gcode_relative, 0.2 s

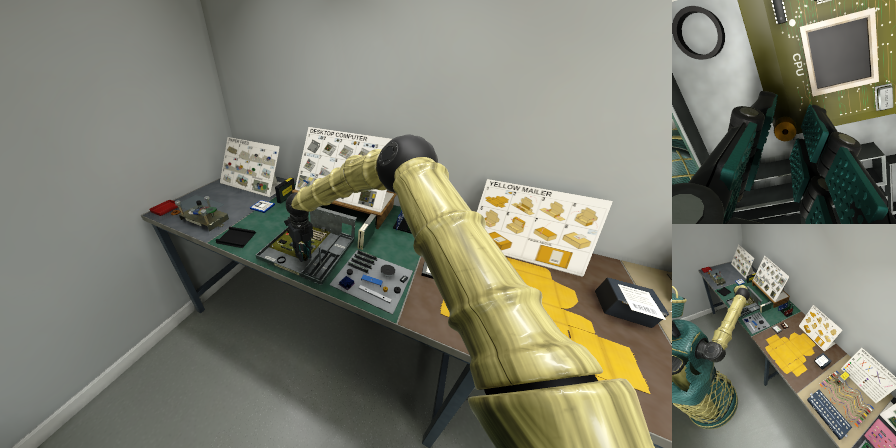R 911 -15 46, -1 0 -100, 38 -92 0, 24. Base. Head -10 35. Camera 137 -15 728, 81 -14 -57, -17 -98 0

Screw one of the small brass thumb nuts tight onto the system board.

G91 G1 X0.1 Y-0.5 Z-0.1 A0.1 B-0.1 C24.0 S23.7
